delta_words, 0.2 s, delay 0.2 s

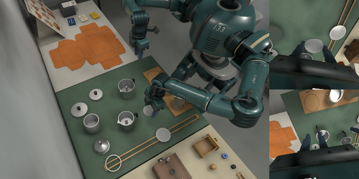R 20 649 677, 0 100 0, 49 0 -87, 26. L 77 773 424, -14 99 -6, 40 0 -92, 62. Base. Camera 1674, 0 82 58, 100 0 0

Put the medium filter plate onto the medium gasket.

R down 1 L right 57 up 10 away 108 cw 23 close 6 B500500500
